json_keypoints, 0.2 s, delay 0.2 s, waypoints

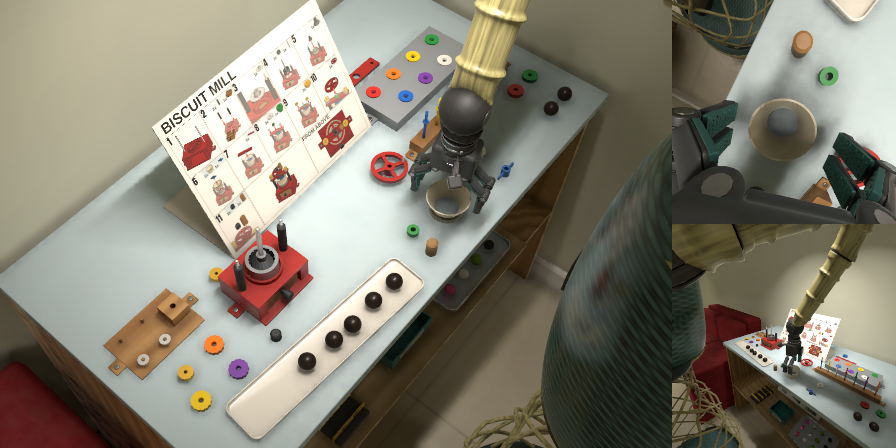R 494 -301 855, 0 0 -100, 98 19 0, 112. Base. Camera 146 552 2062, 33 -46 -83, -81 -58 0
{"arm": {"points": [493.8, -301.4, 975.4, 429.3, -313.7, 855.3, 558.6, -289.1, 855.5]}, "base": [0.0, 0.0, 0.000]}

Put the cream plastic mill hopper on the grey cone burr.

{"arm": {"points": [493.4, -301.8, 965.0, 432.0, -313.3, 845.4, 553.4, -289.8, 844.7]}, "base": [0.1, 0.0, 0.000]}
